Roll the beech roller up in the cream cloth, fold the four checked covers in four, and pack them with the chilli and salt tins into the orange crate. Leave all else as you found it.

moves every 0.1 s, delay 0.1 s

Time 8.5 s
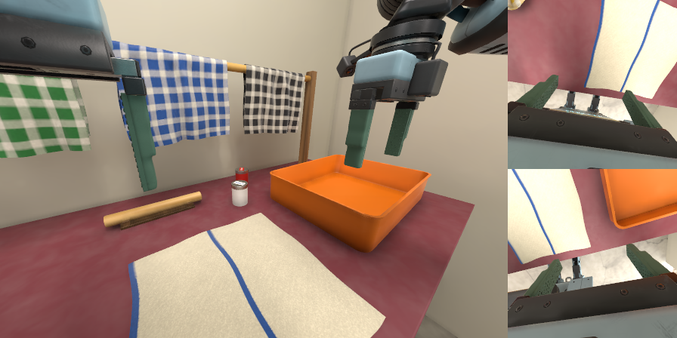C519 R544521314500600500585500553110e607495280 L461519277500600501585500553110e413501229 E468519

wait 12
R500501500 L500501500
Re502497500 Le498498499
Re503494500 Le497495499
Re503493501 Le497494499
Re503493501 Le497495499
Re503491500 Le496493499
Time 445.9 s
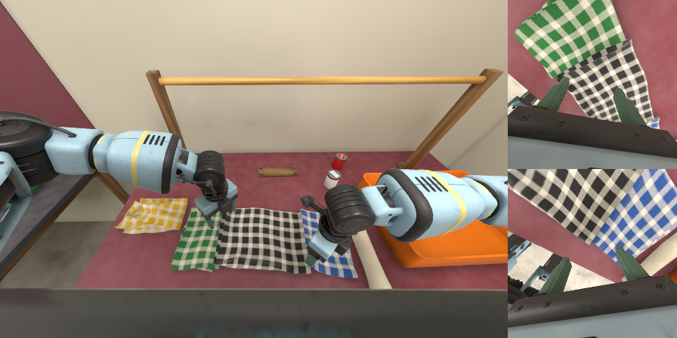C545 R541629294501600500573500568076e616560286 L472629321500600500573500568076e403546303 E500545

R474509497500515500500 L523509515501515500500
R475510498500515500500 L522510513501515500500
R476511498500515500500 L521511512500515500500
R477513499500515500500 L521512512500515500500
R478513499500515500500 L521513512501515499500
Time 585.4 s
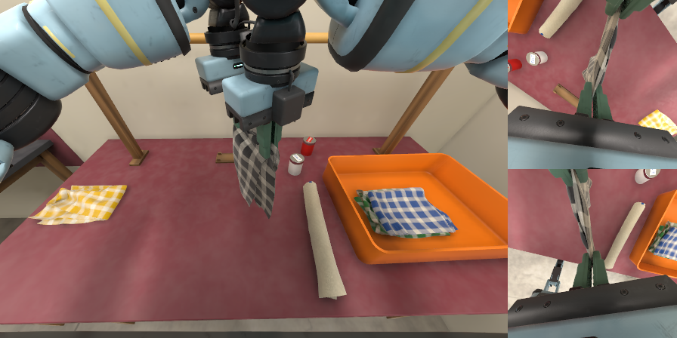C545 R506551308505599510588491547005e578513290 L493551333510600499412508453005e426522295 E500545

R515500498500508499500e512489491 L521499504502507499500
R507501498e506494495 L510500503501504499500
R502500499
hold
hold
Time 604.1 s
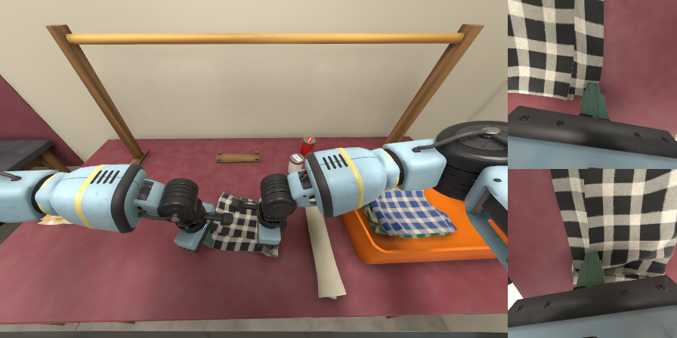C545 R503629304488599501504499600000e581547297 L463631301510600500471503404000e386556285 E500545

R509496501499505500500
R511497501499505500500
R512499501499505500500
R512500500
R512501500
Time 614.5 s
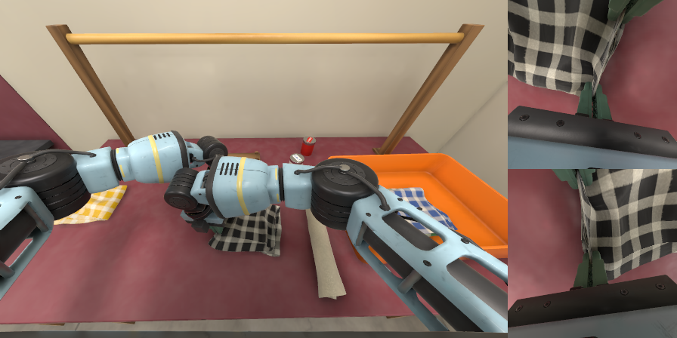C545 R470631310519598503596482479004e534563294 L476630336517598490404519520004e408560295 E500545

R502490499 L501490501500500502500
R504484499500500502500 L502483501501500503500
R504479498500500503500 L503479500501500503500
R504477498500501503500 L504476500501500503500
R504478498500501503500 L504477500500500503500
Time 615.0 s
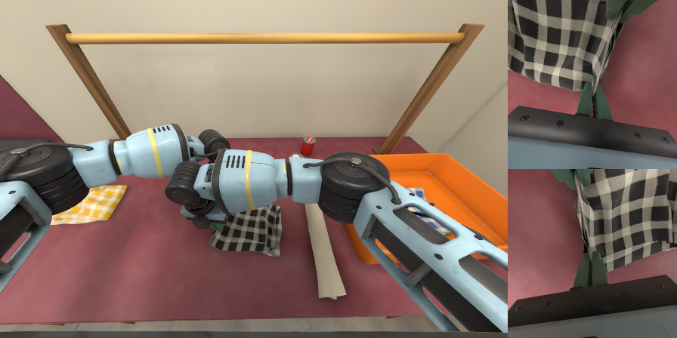C545 R471624310516599504597485479004e538560296 L477624336514599490403515521004e409556296 E500545

R503483498500500502500 L503482500500500503500
R502488499500500501500 L502487501
R501495499500500501500 L501493501
hold
hold
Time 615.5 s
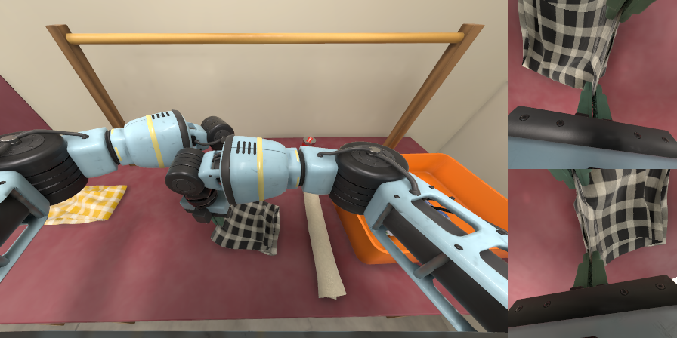C545 R473616310512599505597489479004e543557298 L479616336510599491403512521004e411551297 E500545

hold
R502493499500499500500e502493501 L502491501501499500500
R506484499500498500500e507488503 L505483501501498501500
R510475498500498500500e512485503 L508474501501498501500
R514470498499497501500e515484504 L510469501500497501500
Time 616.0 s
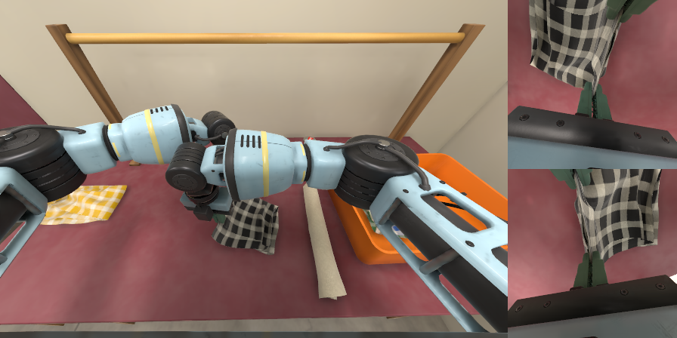C545 R475611309512599505597489480004e544554298 L480611335510599491402511519004e412549297 E500545

R515467499499496501500 L512465502500496501500
R516469498499496500500 L512467501500496501500
R516468498500496500500 L513466501500495501500
R517469498500495500500 L513467501500494501500
R519469498500494501500 L514467501500494501500
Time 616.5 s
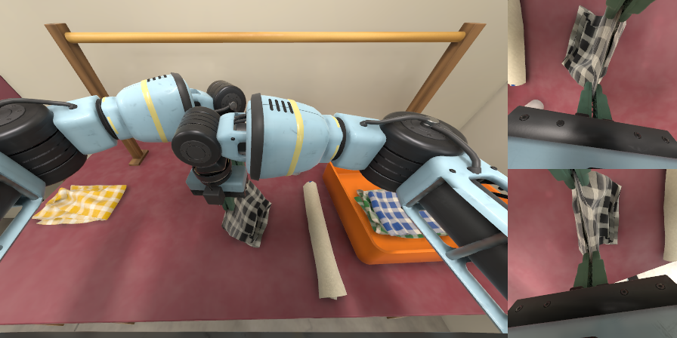C545 R483593309510599506599491487004e553545299 L487593335509599492401510512004e417540298 E500545

R520470498499493501500e521476498 L515468501501493501500e514479499
R520470498499493500500e520469496 L514469501501493501500
R520470498499493500500e521473495 L513468502500493501500
R520471498499492500500e521479495 L511469502500492501500
R519471499500491500500e520475493 L509469502501490500500e508491499
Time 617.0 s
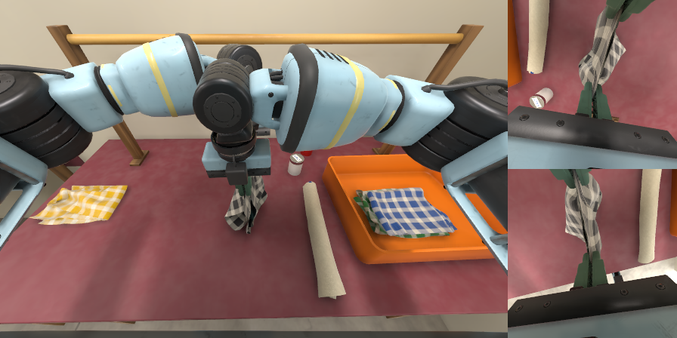C545 R494578308508599508600492500004e564534299 L494578335508599493400508500004e425532298 E500545

R518472499500489499500e517478492 L507470501500488500500e508486497
R517470499500487499500e516480492 L506469501500487500500e508478494
R518472499499486499500e516478490 L506470500500486500500e507481494
R518471500499486499500e516475488 L505469499501486499500
R517471500499486499500e515478488 L503469499501485499500
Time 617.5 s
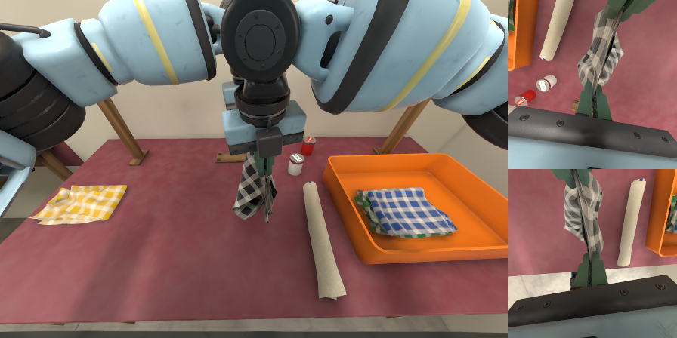C545 R503562308507599510597491522004e574521294 L498561335510599496403509478004e429522296 E500545

R516472500500487499500e514480488 L502472499500486500500
R513478501500489499500e509483490 L501477499500489500500
R509485500500492499500 L501483499500492500500
R504493500 L499492500
L499497501500498500500
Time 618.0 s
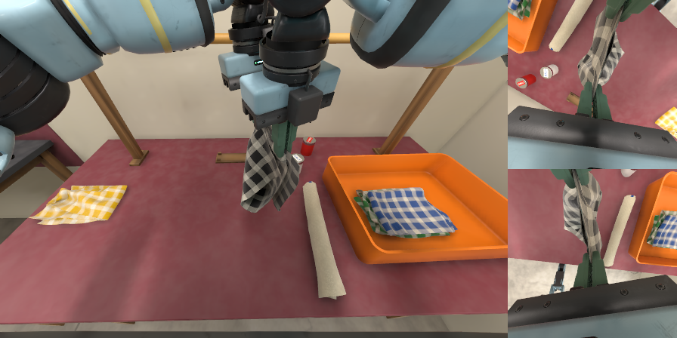C545 R510550308506599511591490540004e581512289 L499549333511599498409509460004e431515293 E500545

hold
hold
hold
L499499502
hold
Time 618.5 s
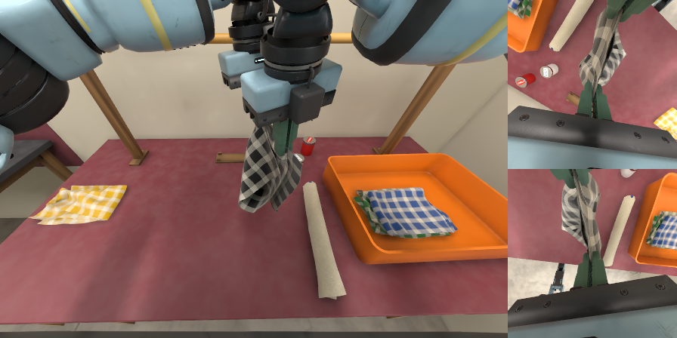C545 R510550308506599511591490540004e581512288 L499549333511599498409509460004e431515293 E500545

hold
hold
hold
hold
hold
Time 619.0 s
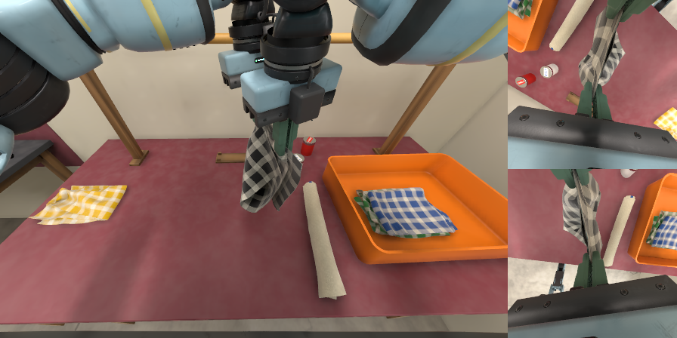C545 R510550308506599511591490540004e581512288 L499549333511599498409509460004e432515293 E500545

hold
hold
hold
hold
hold
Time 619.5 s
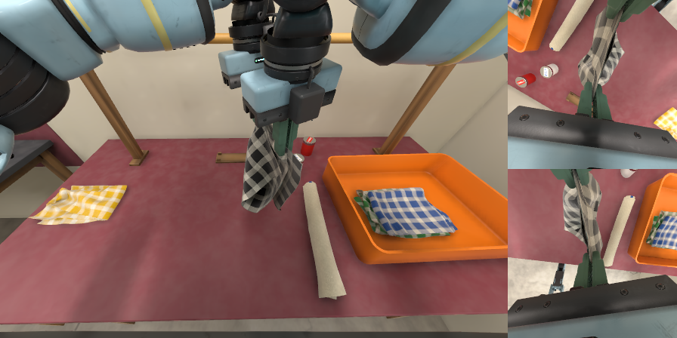C545 R510550308506599511591490540004e581512288 L499549333511599498409509460004e432515293 E500545

hold
hold
hold
hold
hold
hold
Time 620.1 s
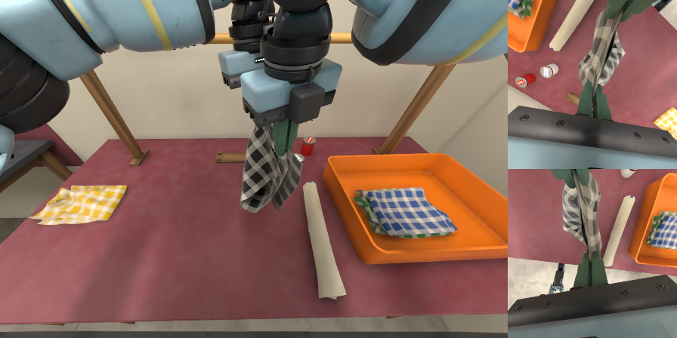C545 R510550308506599511591490540004e581512288 L499549333511599498409509460004e432515293 E500545

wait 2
R499503502500498501500 L497500502502498501500
R498505503502496502500 L495501502503496503500
R497508505504494504500 L493502502504494504500
R496509506504493505500 L492503501504493505500
R495510507504492506500 L492503502505492506500
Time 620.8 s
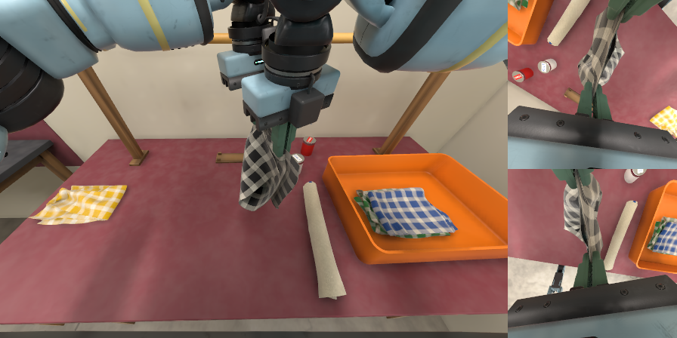C545 R509552309502599515589491544004e582513289 L498550334508600502411508456004e431514293 E500545

R494510508505492506500 L492503502505492506500
R495510507505492506500 L492503501505492506500
R495509507505492506500 L492503501505492506500
R495510507505492506500 L492502500505493506500
R495509507505492506500 L492502501505493506500
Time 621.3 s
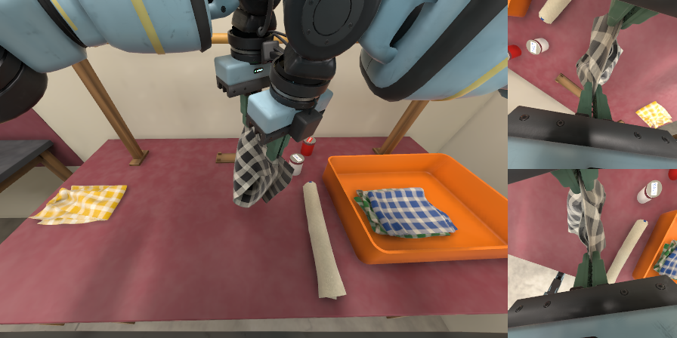C545 R507557313489597523583496556004e587519290 L493552335496599512418503443004e430511291 E500545

R495509507505493506500 L492503501505492505500
R495509506505493505500 L492504501505492505500
R495509506505492505500 L492503500505493506500
R494509506505492506500 L492502500505493506500
R495509507505492506500 L492502500505492506500
